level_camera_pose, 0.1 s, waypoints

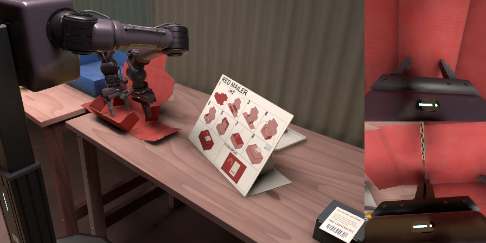R -146 667 1398, 18 96 20, -74 0 67, 4. L -293 707 1514, 19 97 -18, -70 0 -72, 76. Base. Camera 724, 0 45 89, 100 -1 0
R463667600518596520426500567004 L427677629519597482430500428076 B500500500

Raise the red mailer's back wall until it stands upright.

R463669600516597518425500566004 L427679629519597483433500426076 B500499500
